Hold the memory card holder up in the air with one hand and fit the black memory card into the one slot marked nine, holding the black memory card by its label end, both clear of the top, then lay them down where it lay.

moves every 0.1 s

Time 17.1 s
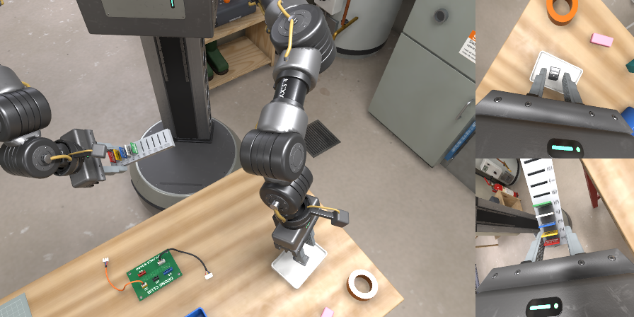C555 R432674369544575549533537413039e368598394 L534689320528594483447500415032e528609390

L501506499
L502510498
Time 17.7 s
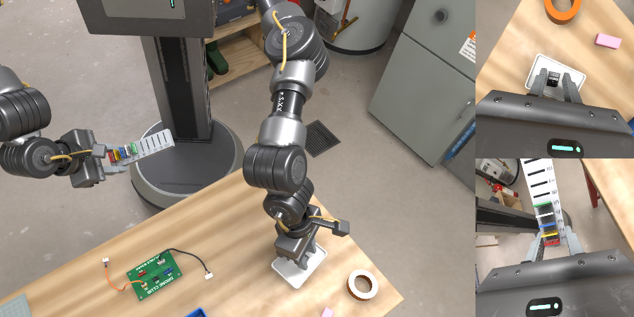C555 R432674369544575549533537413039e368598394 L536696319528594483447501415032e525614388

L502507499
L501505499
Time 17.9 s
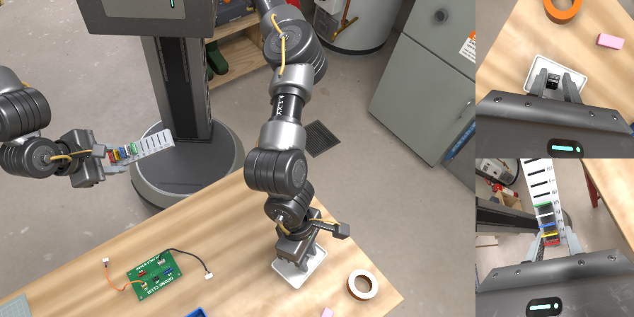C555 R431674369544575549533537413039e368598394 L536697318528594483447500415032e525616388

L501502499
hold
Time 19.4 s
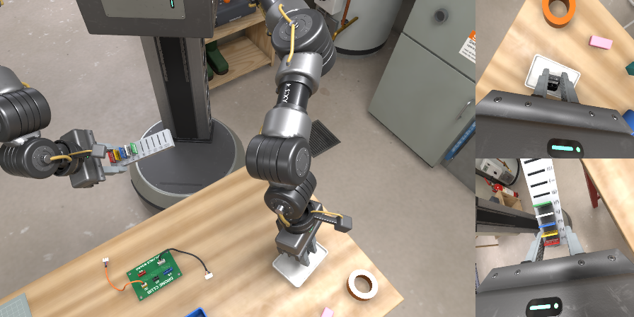C555 R431674369544575549533538413039e368598394 L535689319527594479444498417023e528611390

L482470512490513504500
L475473517487517506500
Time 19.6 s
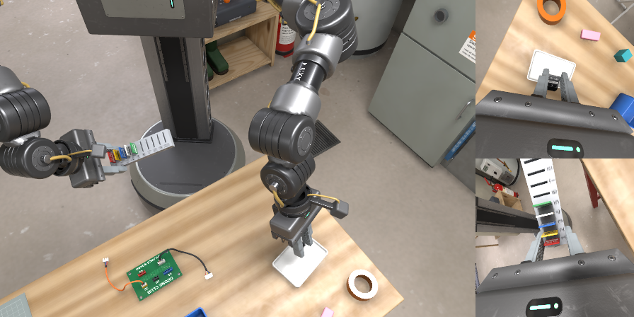C555 R431674369544575549533538413039e368598394 L532685320524593472439492421023e538605394

L469477521484521507500
L465478522482523508500
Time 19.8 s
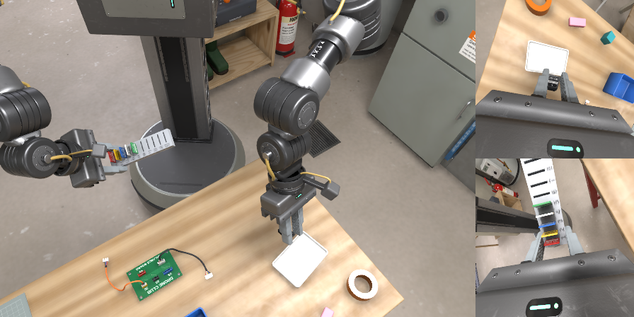C555 R432674369544575549533538413039e368598394 L526680325515590459429481432023e550602400

L463479523482524509500
L463478524482524509500
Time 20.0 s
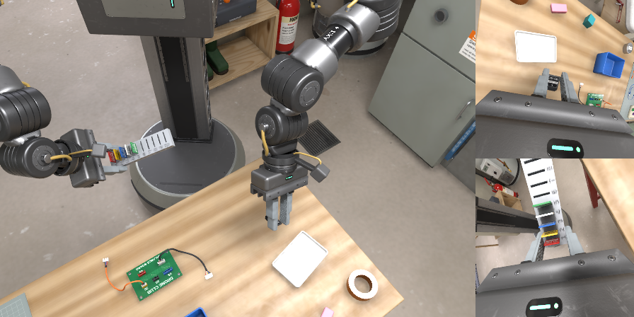C555 R431674369544575549533537413039e368598394 L517674330498583444419466453023e560602407

L463478525481524508500
L463478525481524508500
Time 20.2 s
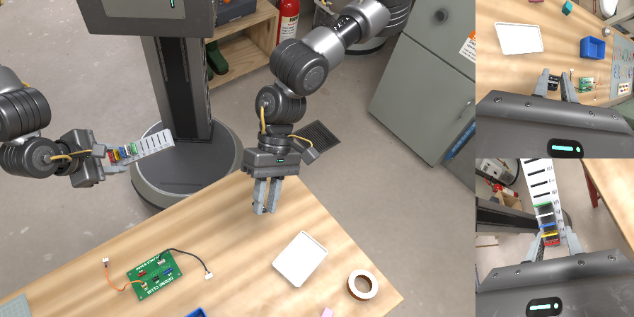C555 R432674369544575549533537413039e368598394 L509669336484574434414457472023e568604414

L463478526482524508500
L462478526482524508500
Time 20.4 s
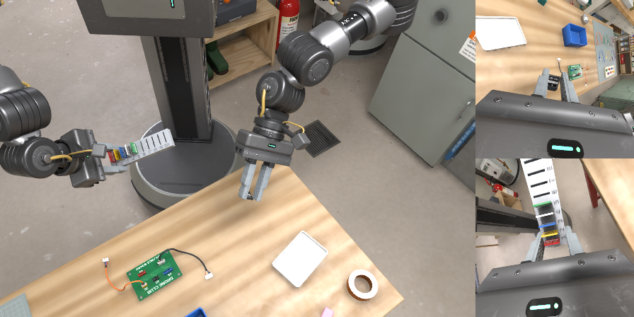C555 R432674369544575549533537413039e368598394 L502665341469564430414450492023e575608420

L463478527481524508500
L463477528481525508500
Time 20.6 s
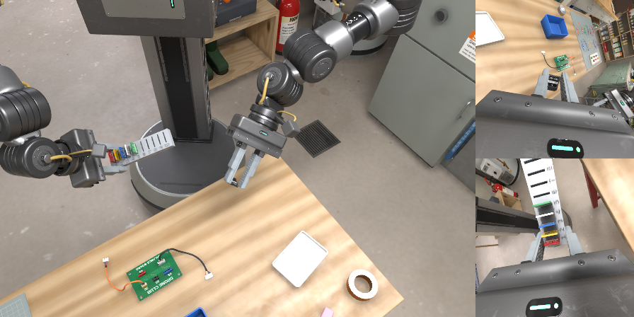C555 R432674369544575549533537413039e368598394 L496661345458556428416447508023e579612426

L464476528481524508500
L463476529481524508500
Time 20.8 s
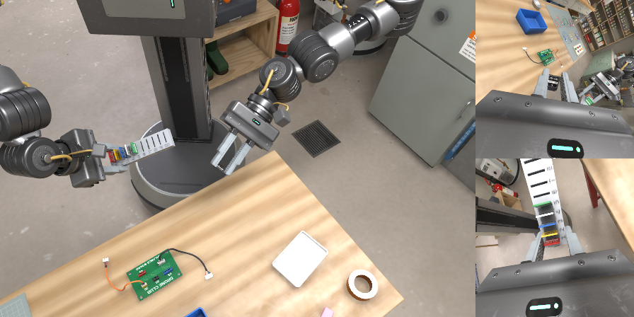C555 R432674369544575549533537413039e368598394 L487655352440541431424445533023e583616430

L463476530481524509500
L463477530481525509500e503513505
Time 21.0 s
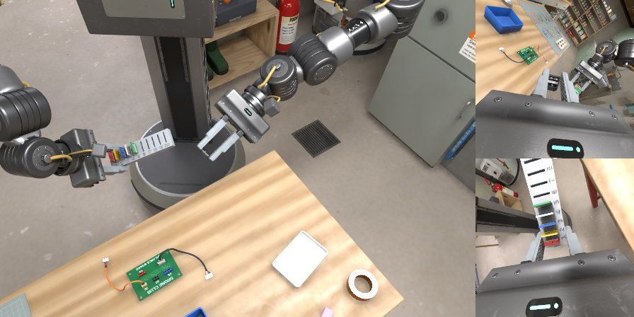C555 R432674369544575549533537413039e368598394 L479650359427528438434446552023e584620433

L465478530481524508500
L465480529481523507500
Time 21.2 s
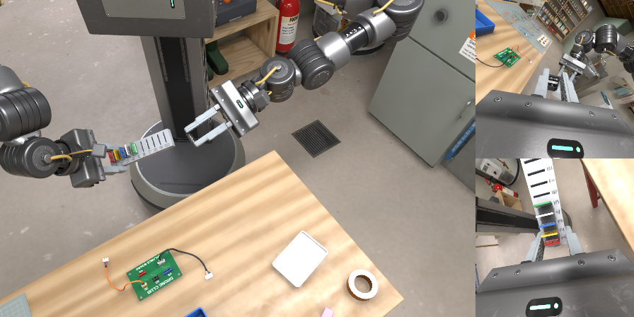C555 R432674369544575549533537413039e368598394 L472646365417517448447451569023e584622433

L465486525484519507500
L465494519488515505500
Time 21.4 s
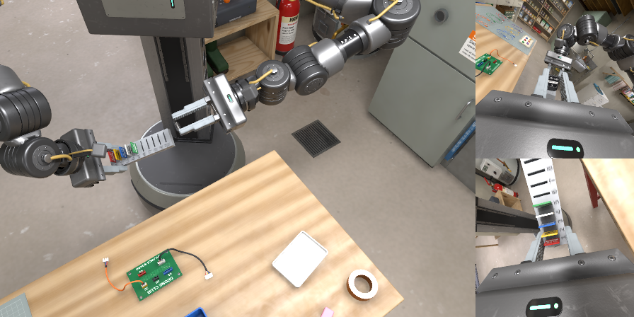C555 R432674369544575549533537413039e368598394 L465643370410508457458457580023e583624430

L466505510493510503500
L468511504496506502500
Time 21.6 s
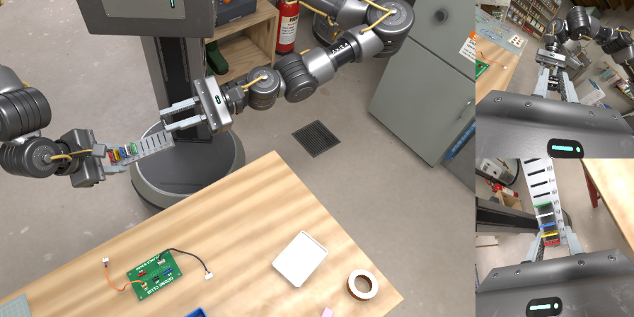C555 R432674369544575549533537413039e368598394 L458644372407505463464460584023e579627426

L474514501
L482513500
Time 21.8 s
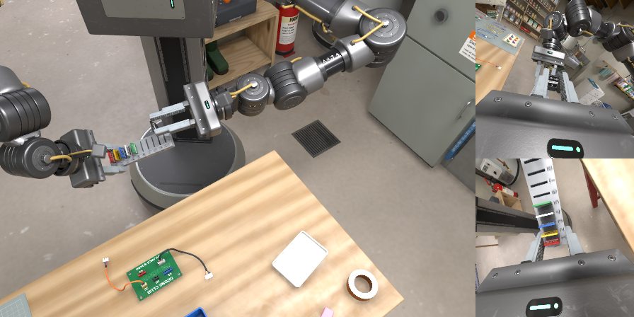C555 R431674369544575549533537413039e368598394 L453647371407504464466461585023e576630421

L491510501
L497506502
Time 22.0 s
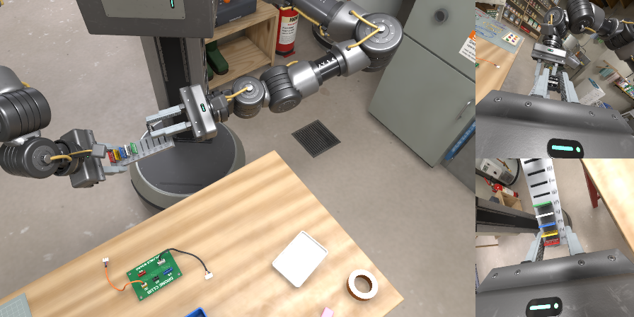C555 R431674369544575549533537413039e368598394 L452649372407504464465461585023e574632419

L499503501
L499501501
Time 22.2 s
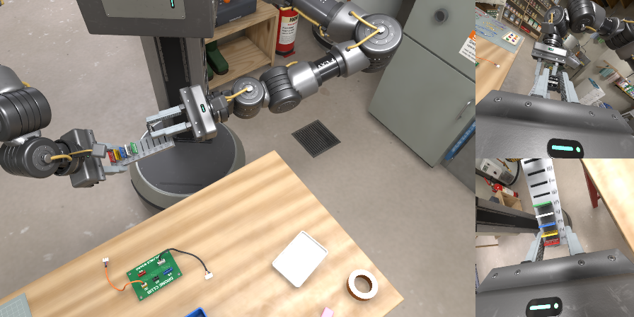C555 R432674369544575549533537413039e368598394 L452649372407504464465461585023e574633419

hold
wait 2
L501501500
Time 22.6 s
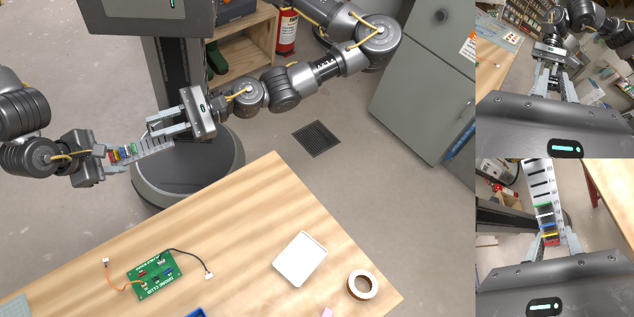C555 R431674369544575549533537413039e368598394 L451650372407504464465461585023e574633419

L501502498
L503503495
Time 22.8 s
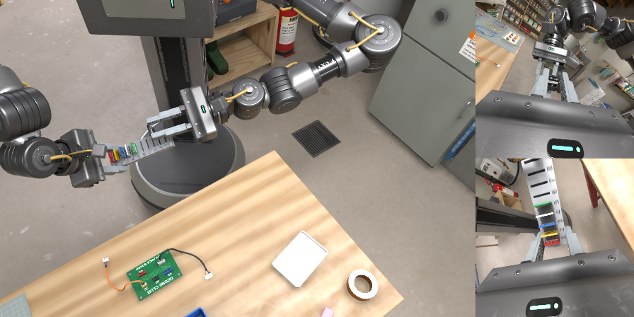C555 R432674369544575549533537413039e368598394 L452650371407504464465461585023e574633419

L504505493e499498499
L504506494
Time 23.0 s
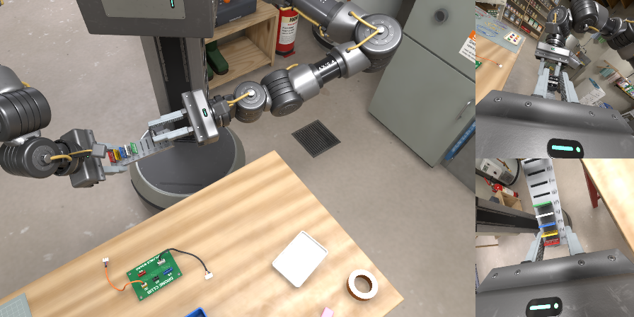C555 R431674369544575549533537413039e368598394 L453651370407504464465461585023e574633419

L502505498
L501504500500500501500
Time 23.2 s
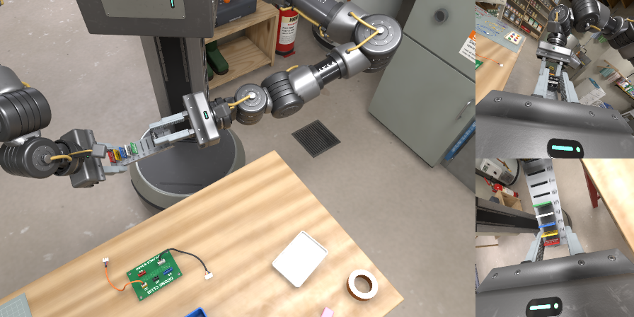C555 R432674369544575549533537413039e368598394 L453652370407504464465460585023e574633419

L501503501
L501503502
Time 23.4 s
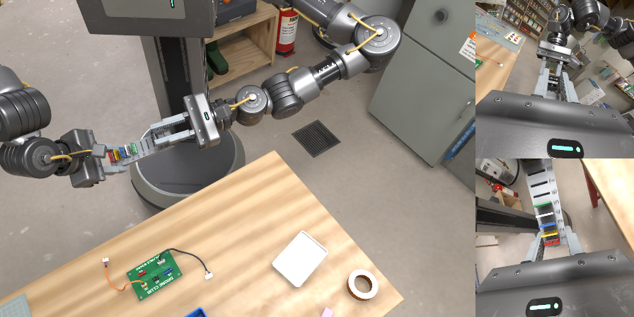C555 R432674369544575549533537413039e368598394 L453653370407503464466460585023e574634420

L501503502
hold
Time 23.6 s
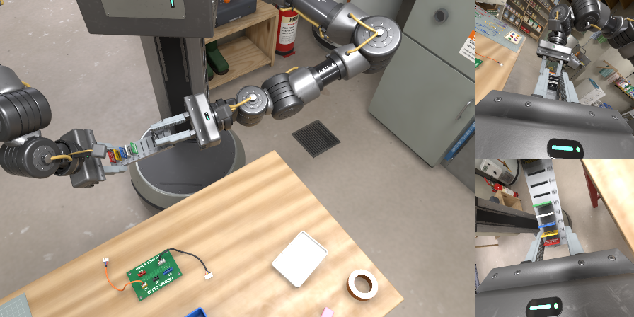C555 R432674369544575549533537413039e368598394 L453653370407503464466460585023e574634420

L500501501
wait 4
L500501500
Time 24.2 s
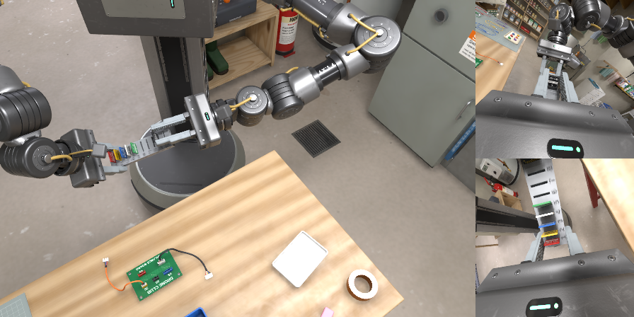C555 R432674369543575549533537413039e368598394 L453654370407503464466460585023e574634420

L501502501
L501503501500500501500
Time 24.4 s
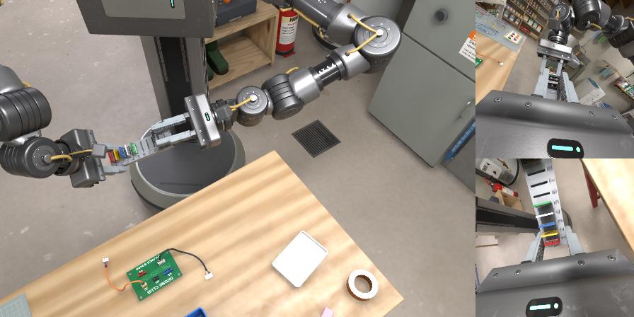C555 R432674369543575549533537413039e368598394 L454654370407503464466460585023e574634420

L501504502
L501505503
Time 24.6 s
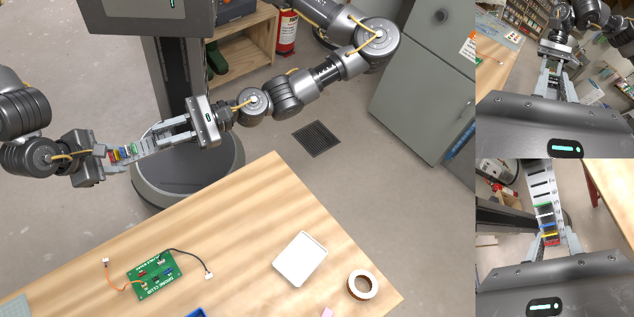C555 R431674369543576549533537413039e368598394 L454655370407502464466460585023e574635420

L501505503
L501505503500500500500
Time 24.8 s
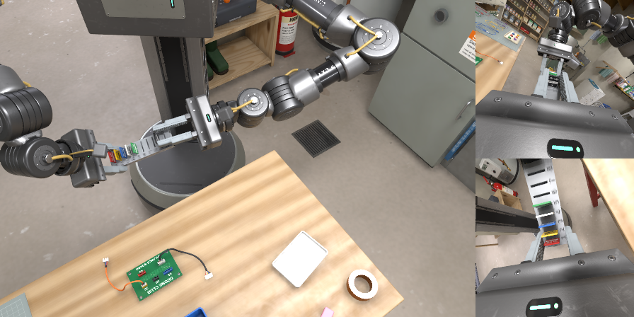C555 R431674369543576549533537413039e369598394 L454655371407502464466460585023e574636421

L501504502
hold
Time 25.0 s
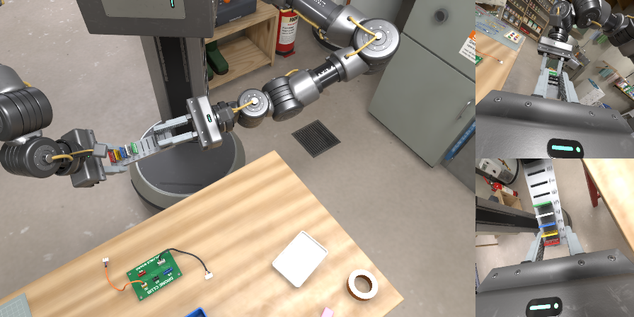C555 R431674369543576549533538413039e369598394 L454656371407501464466460585023e574637421

L500500500
L500499499
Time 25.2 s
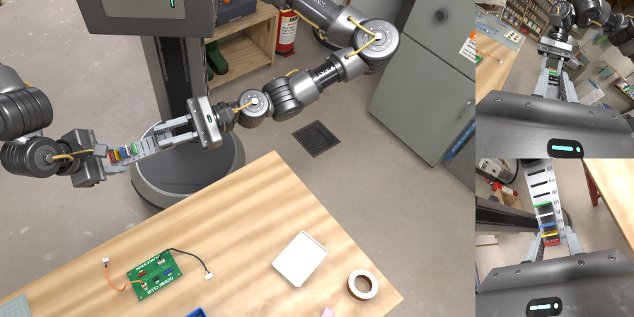C555 R432674369543576549533538413039e369598394 L454656371407501464466460585023e574637421

L499498499
hold
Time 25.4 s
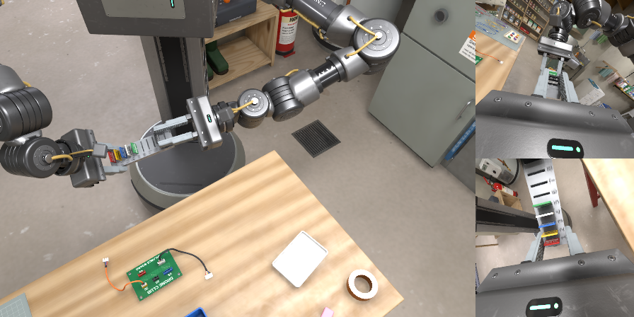C555 R431674369543576549533538413039e369598394 L454656371407501464466460585023e574636421

hold
hold
L500500500500500500535
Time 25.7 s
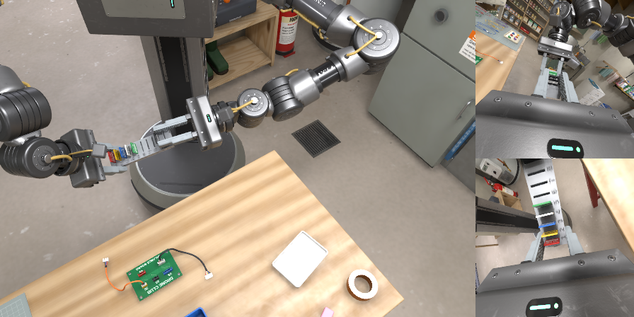C555 R431674369543575549533538413039e368598394 L454656371407502464466460585023e574636421

hold
hold
